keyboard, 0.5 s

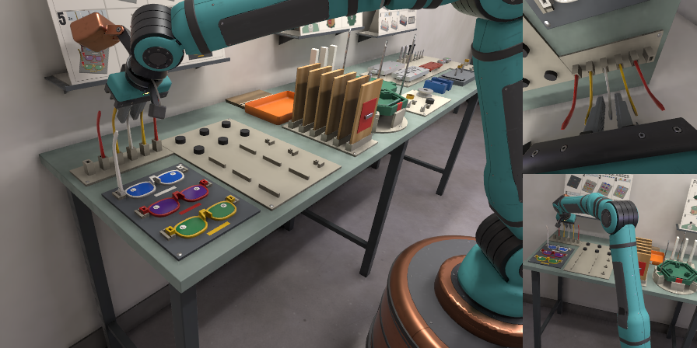R -268 297 726, -45 79 41, -68 0 -74, 19. Camera 1173, 3 51 86, 100 -6 0

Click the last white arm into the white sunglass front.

> r5 x19
